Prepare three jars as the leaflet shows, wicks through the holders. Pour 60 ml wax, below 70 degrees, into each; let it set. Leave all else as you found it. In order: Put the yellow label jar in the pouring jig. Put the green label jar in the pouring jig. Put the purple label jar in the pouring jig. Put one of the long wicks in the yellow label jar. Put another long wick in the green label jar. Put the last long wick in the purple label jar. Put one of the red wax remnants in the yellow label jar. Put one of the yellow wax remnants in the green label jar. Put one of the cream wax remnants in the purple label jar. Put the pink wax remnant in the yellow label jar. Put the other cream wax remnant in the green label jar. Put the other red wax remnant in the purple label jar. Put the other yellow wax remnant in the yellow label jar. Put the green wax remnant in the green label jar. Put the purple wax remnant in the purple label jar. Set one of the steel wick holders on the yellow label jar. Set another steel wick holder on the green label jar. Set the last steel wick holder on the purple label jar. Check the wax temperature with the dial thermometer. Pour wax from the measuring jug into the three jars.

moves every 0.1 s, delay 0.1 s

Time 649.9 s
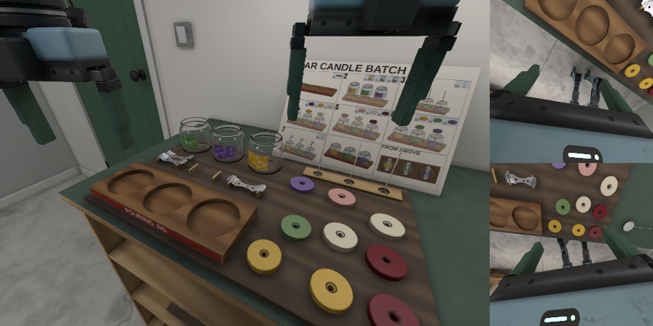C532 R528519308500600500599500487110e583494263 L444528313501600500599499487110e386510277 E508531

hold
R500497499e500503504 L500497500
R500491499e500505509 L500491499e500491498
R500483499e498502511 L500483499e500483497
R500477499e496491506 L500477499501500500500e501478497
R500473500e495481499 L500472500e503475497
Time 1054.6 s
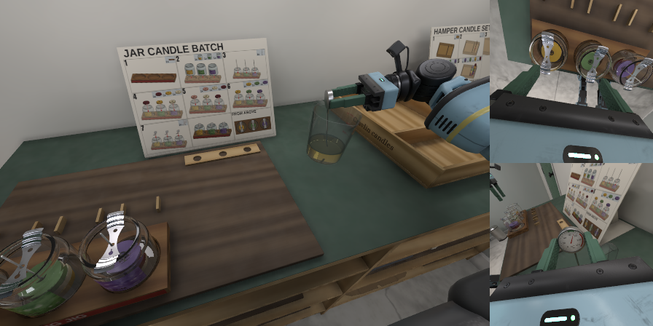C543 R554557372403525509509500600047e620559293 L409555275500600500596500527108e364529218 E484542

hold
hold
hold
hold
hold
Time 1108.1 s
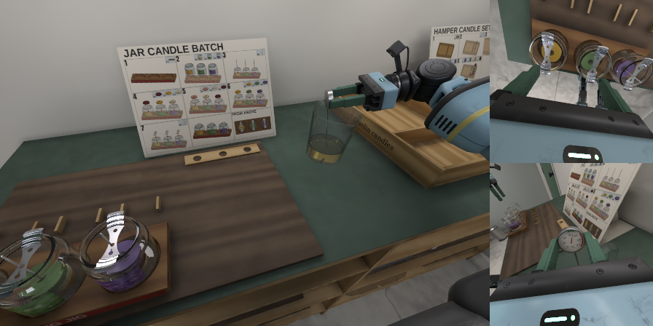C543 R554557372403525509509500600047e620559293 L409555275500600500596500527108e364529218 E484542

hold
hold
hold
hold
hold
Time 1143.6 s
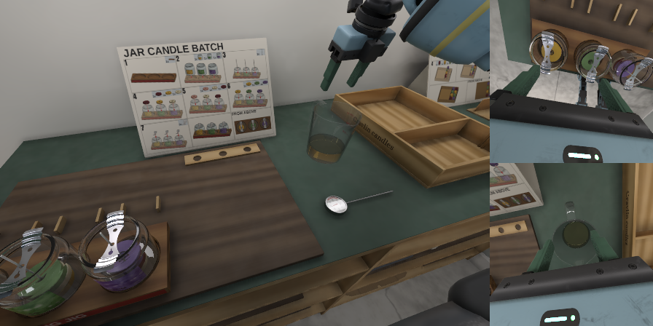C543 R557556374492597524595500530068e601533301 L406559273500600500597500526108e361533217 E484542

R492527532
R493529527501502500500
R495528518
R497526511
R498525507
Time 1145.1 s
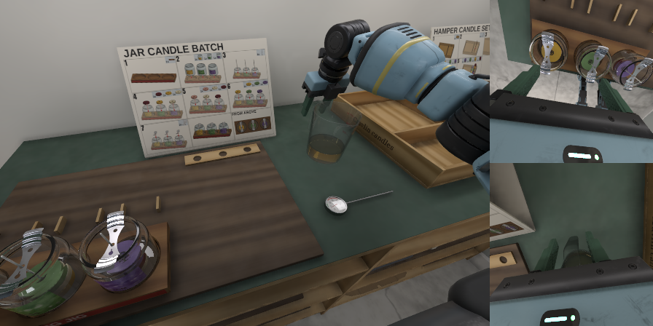C543 R555579394493596525596500528043e590539312 L409556275500600500596500527108e364529218 E484542

R500500500500500500464
hold
hold
hold
R500488500
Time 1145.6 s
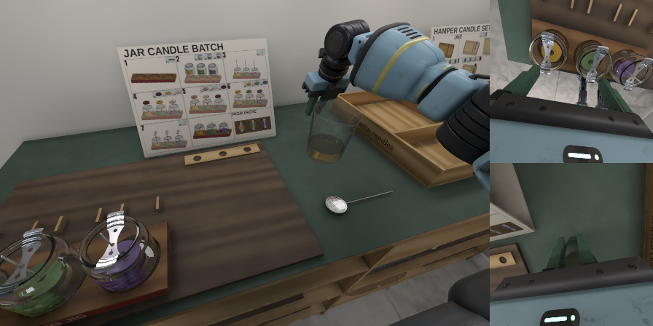C543 R555579394493596525596500528022e590540312 L409556275500600500596500527108e364529218 E484542

R500477500
R499470499
R499474498498500500500e491483501
R500483499
hold
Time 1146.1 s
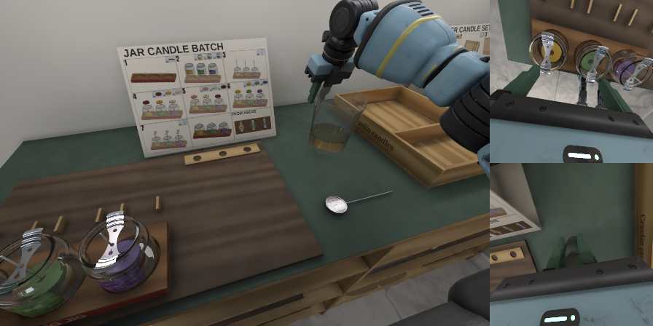C543 R553572391493596525596501527022e585538308 L406559273500600500597500526108e361533217 E484542

hold
hold
hold
B499502500
B498505500
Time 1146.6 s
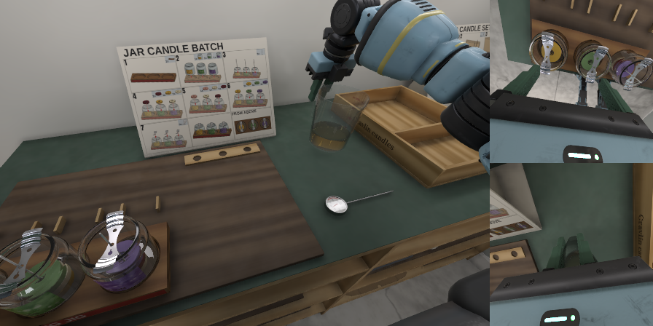C543 R553571391492596525596501527022e585537308 L406559273500600500597500526108e361533217 E484542

B496509500
B495514500
B494518500
B492520500
B491523500
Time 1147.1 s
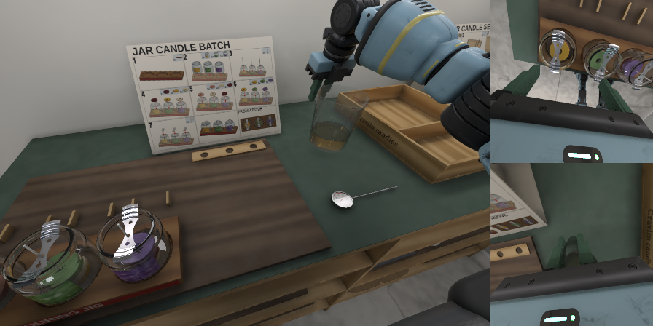C542 R551567395492596525596501529022e586533313 L407555274500600500596500528108e364529218 E484542

B490526500
B489529500
B487532500
B487534500
B486536499
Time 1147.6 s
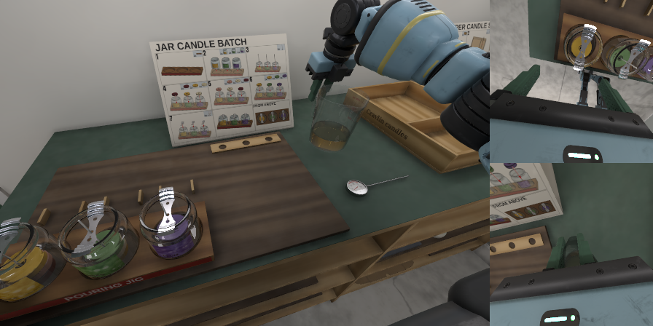C543 R550569391492596525596501529022e585534310 L406557269500600500596500528108e363530213 E484542

B486537499
R499499499498500499500 B485538500
B485539500
B485539500
B485539500
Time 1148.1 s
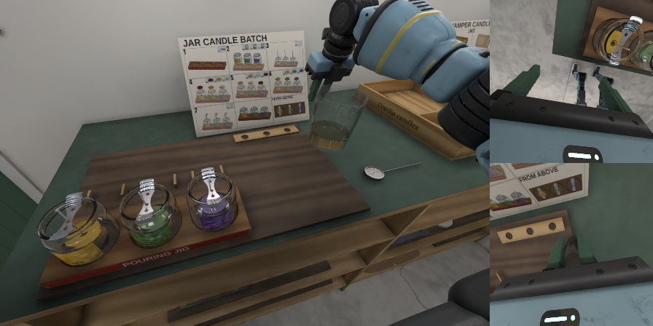C543 R554569397493597524596500528022e588534316 L409556276500600500596500527108e367530220 E484542

B485538500
B485537500
B486536500
B487534500
R501499499 B488533500
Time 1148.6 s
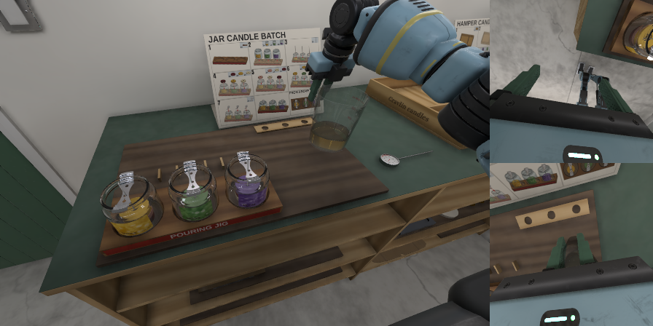C542 R552567393493597525596500528022e586532312 L407555272500600500596500527108e364528217 E484542

B488531500
B489527499
B490524499
B492521500
B493518500
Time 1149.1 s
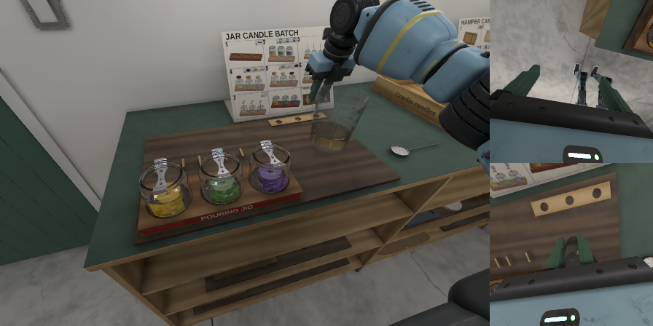C543 R551568393492597524596500529022e585533312 L407556271500600500596500528108e364529215 E484542

B494515500
B496511500
B498507500
hold
hold
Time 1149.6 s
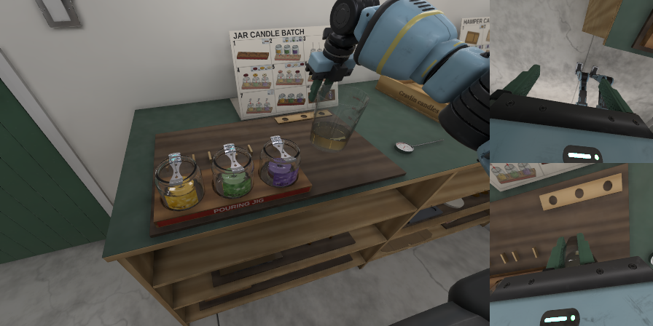C542 R553566396493597525596500529022e586532314 L409554275500600500596500528108e365528218 E484542

hold
hold
hold
hold
hold
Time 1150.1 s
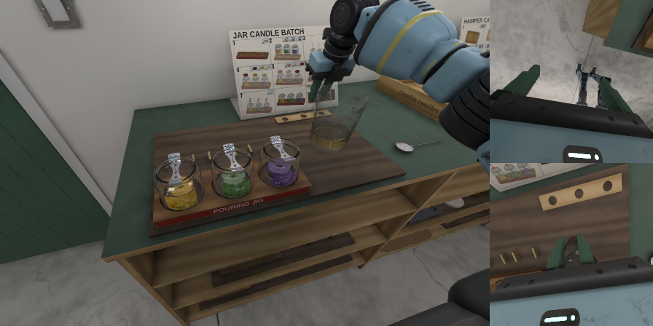C542 R553566396492597524596500529022e586531314 L409554275500600500596500528108e364528218 E484542

R497496499 L504501503502494497500
R492492498500499500500 L507502507504488494500
R487486496502499500500 L510502510506484490500
R484482494503499501500 L512502511507481488500
R478478493503498501500 L513502512507479486500
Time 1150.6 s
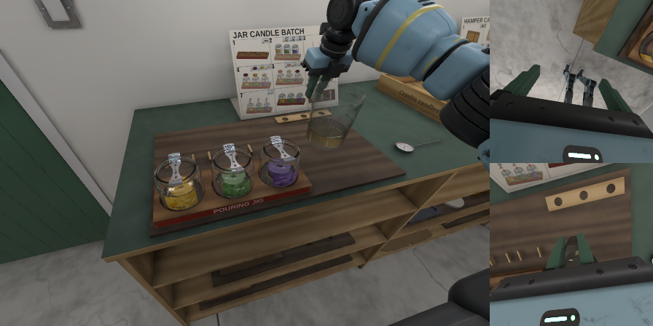C542 R549563396492596527595500530022e585530314 L412554278510599508589488545108e364529216 E484542

R473474492503497501500 L513503512506478485500
R467469491505497502500 L513502513505479485500
R464465490506497502500 L513502513504480484500
R462464489506497502500 L513501512503480483500
R460463489506497503500e487482497 L513502512502480483500e499504488
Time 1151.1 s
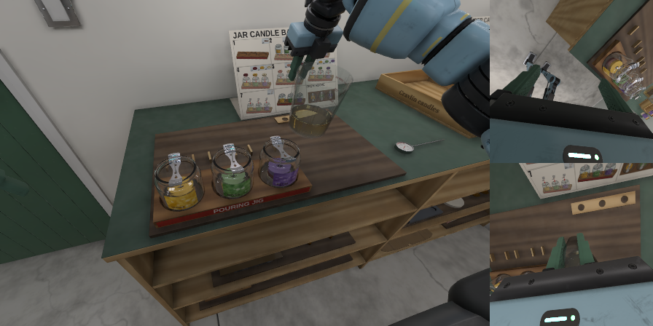C542 R533547391487592536594500534022e583526314 L419556285531592524558462572108e362533212 E484542

R457466488507496503500 L513502512501481483500
R454470487508496503500 L513501512501482482500
R450479486508496503500 L513501513500483481500
R448488486508496504500 L512500512499483480500
R447495485508495504500e483499501 L513500512498484479500
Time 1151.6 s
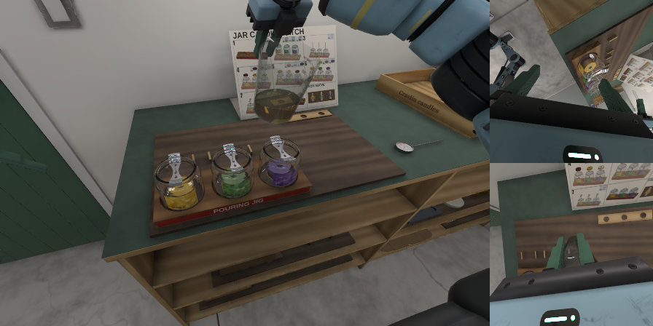C542 R508533385478584549591500541022e574519314 L426557292548578539515449585108e362536207 E484542

R447499485508495504500e484501500 L513500512498485479500
R447502484509496504500e481502501 L512500512497485479500
R447505485508496504500e478504501 L512500511496486479500
R447506485508495504500e476505501 L512500511495487478500
R448506485508495505500e477505500 L512500512495488477500
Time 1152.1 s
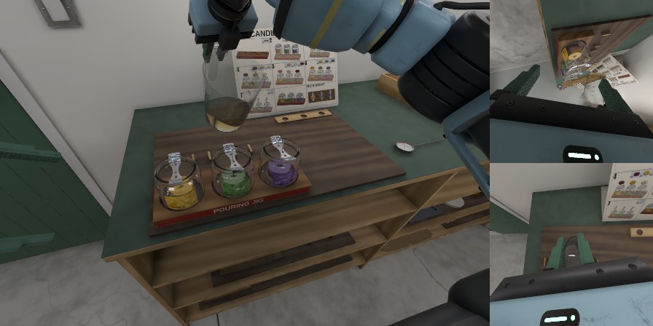C542 R479533377467573560588500548022e564520314 L433556299563559550472457586108e361539204 E484542

R447508484508496505500e474506499 L512500512495489477500
R448508484508496505500e472506498 L512500511495490477500
R449506485508496504500 L511499511494491477500
R452506486508496504500 L511500511493492477500
R457504487507496504500 L509499509495494480500
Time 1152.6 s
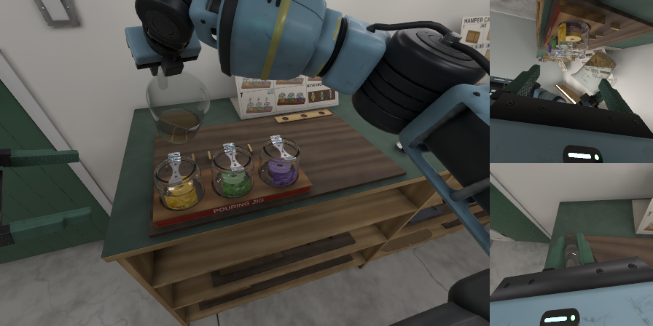C542 R451537369455558568584500555022e550523314 L439556305573535559443485580108e361543205 E484542

R464505489505497504500 L507500506496496485500
R471503491504498503500 L503499503
R477503492503498502500e483502495 L501499501500500498500
R484502495502499502500e490501496
R490500496502499501500e492501498 L501500500500500500500
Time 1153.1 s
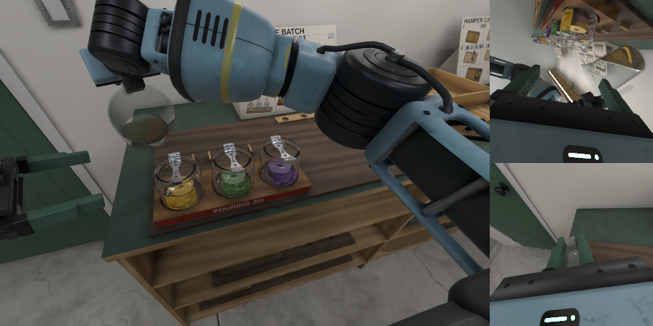C542 R434540364449549570581500559022e537527311 L441556308576524561438500578108e361546207 E484542

R496501498e497500498
R499499499 Le499500499
R500501500500500500500
hold
R501502500 L500502499
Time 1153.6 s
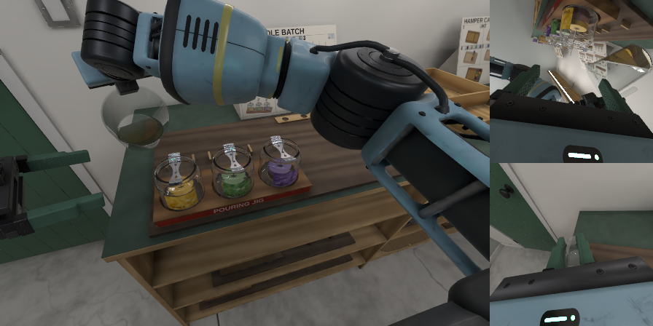C542 R432540363448547571580500559022e535526310 L441556308576524561437500578108e361546207 E484542

hold
hold
R501498499
hold
hold
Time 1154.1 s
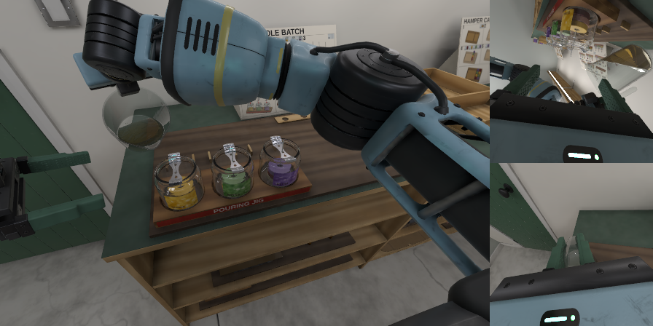C542 R432540363448547571581500559022e535526310 L441556308576524561437500578108e361546207 E484542

hold
hold
hold
hold
hold
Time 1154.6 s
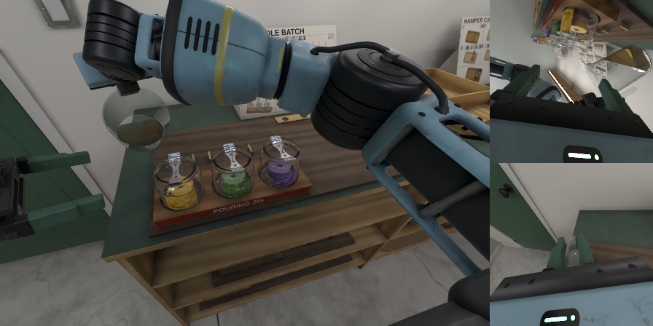C542 R432540363448547571581500559022e535526310 L441556308576524561437500578108e361546207 E484542

hold
hold
hold
hold
hold
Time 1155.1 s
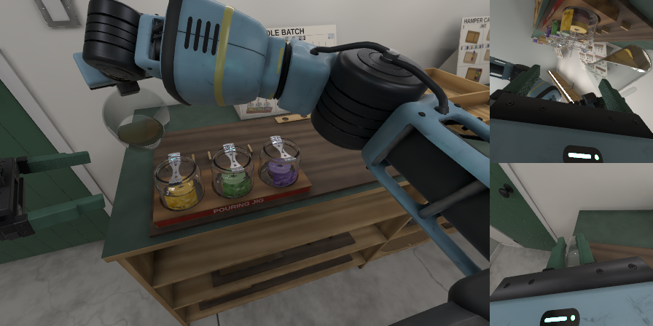C542 R432540363448547571581500559022e535526310 L441556308576524561437500578108e361546207 E484542

R502498497501500501500
R503498496502500501500
R504498495503500501500
R504497495502500502500
R504497494502500502500
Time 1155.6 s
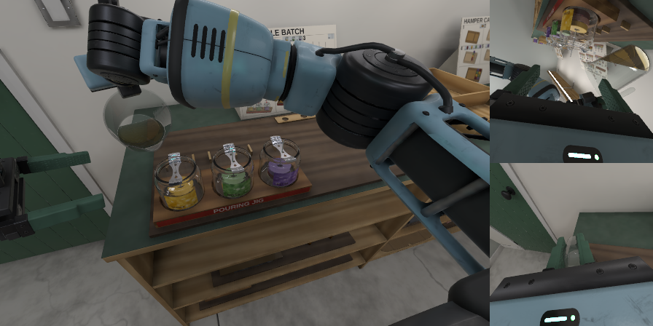C542 R433540361447544573581500559022e537527311 L441556308576524561437500578108e361546207 E484542

R504497495502500502500
R504498495503500501500
R504497495503500501500
R503497494502500502500
R504497494502500502500
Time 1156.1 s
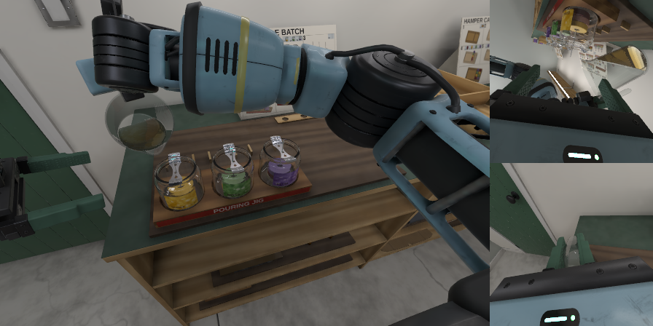C542 R435539359445538574581500559022e541527312 L441556308576524561437500578108e361546207 E484542

R504498495502500502500
R504498495503500502500
R503497495
R503497496502500501500
R502498497
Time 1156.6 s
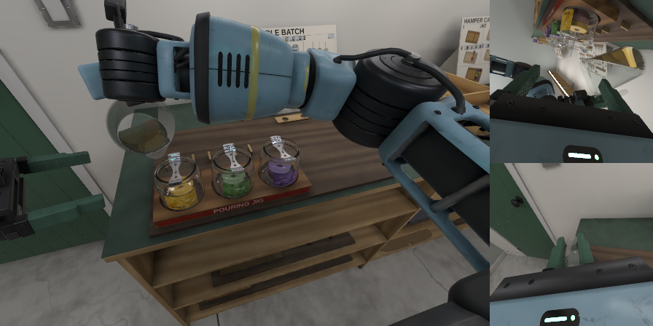C542 R437538356444534576580500559022e544528313 L441556308576524561437500578108e361546207 E484542

hold
hold
R500499500
hold
hold
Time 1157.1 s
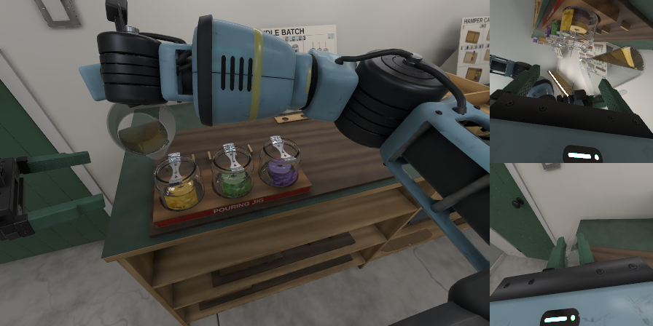C542 R437538356444533576580500559022e544528314 L441556308576524561437500578108e361546207 E484542

hold
hold
hold
hold
hold
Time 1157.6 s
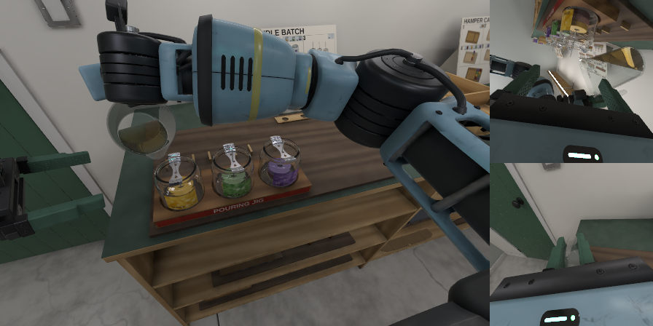C542 R437538356444533576580500559022e544528314 L441556308576524561437500578108e361546207 E484542

hold
hold
hold
hold
hold
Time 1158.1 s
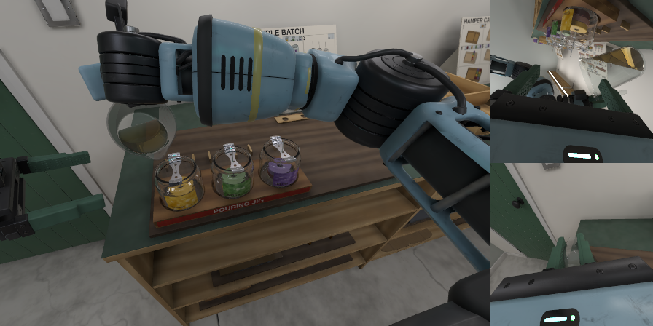C542 R437538356444533576580500559022e544528314 L441556308576524561437500578108e361546207 E484542

R501499499501500501500
R501499498
R502499497501500501500
R502498497502500501500
R503498496503500502500
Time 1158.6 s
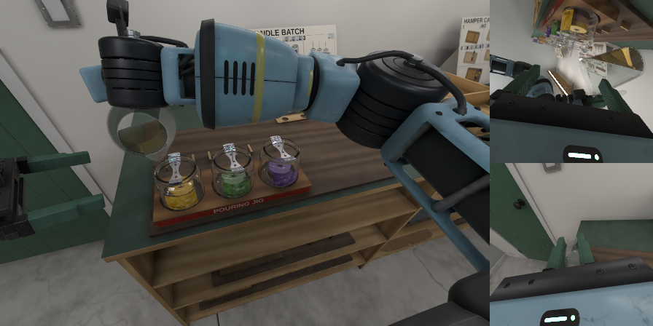C542 R438537355443530577580500559022e545529314 L441556308576524561437500578108e361546207 E484542

R503498496502500502500
R503498497502500502500
R502497497502500502500
R502497498502501501500
R501497498
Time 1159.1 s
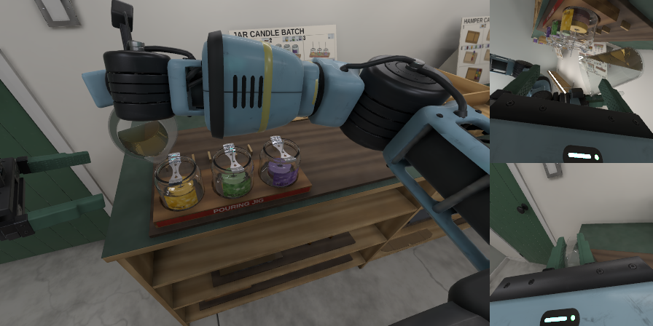C542 R439537353442525578580500559022e547530315 L441556308576524561437500578108e361546207 E484542

R500497498501500501500
hold
hold
R501499499501500500500
R501498499
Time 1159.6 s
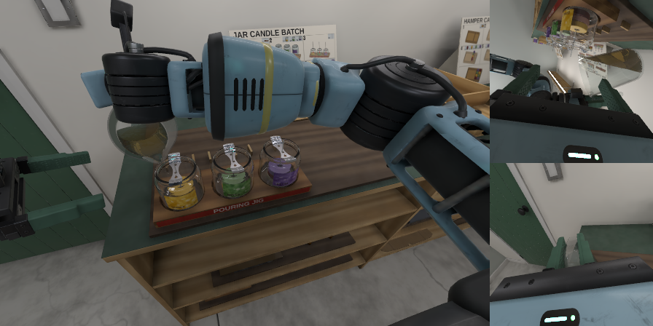C542 R439536353443524578581500559022e547530315 L441556308576524561437500578108e361546207 E484542

hold
hold
R500499499501500501500
R501498499
hold
